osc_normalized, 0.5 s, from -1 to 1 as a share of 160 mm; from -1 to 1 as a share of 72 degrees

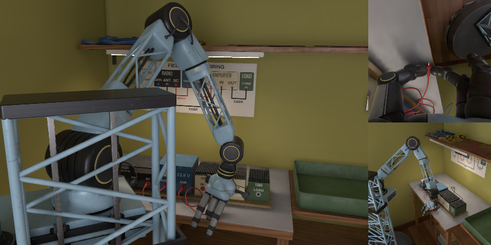R 247 -468 6, 15 15 -98, -59 81 3, 5, tips 0 -17 158, 30 96 176, 0 11 160, -30 97 175. Base. Camera -719 98 636, 88 -40 -24, -41 -91 1

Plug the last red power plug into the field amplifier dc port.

[0.036, -0.036, 0.365, 0.000, 0.000, 0.053, 1.00, 0.000, 0.000, 0.000, 0.000, 0.000, 0.000, 0.000, 0.000, 0.000, 0.000, -0.011, 0.001, 0.000, 0.000, 0.000]
